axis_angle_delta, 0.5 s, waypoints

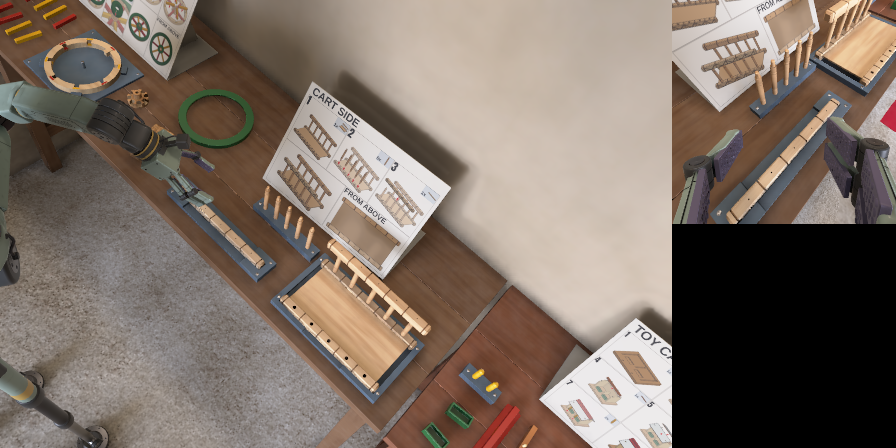R 639 -200 173, 39 -59 -71, -83 -56 1, 79. Base. Camera 128 -698 1213, 50 17 -85, 56 -81 17

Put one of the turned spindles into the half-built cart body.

position: 8.8 -7.9 -9.8; rotation: -0.04 -0.06 1.00 30.3; gripper: 2.2
base: 0.0 0.0 0.0
